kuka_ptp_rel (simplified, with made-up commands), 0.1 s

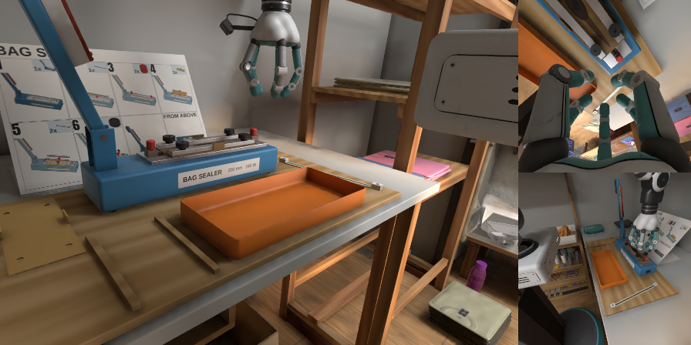R joints -3 24 109 0 47 98, 562 31 207, 0 0 -100, -8 -100 0, 48, tips 0 -39 146, 28 -9 147, 17 23 147, -17 23 147, -28 -9 147. Torso joints 785. Base. Camera 34 494 264, 72 -61 -33, -63 -78 6

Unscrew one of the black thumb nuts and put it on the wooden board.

PTP_REL {A1 -0.89, A2 0.47, A3 -0.69, A4 0.05, A5 0.07, A6 10.78}
GRIP(38.3)
SET_thumb({thumb_x 0.0, thumb_y 3.3, thumb_z -0.5})
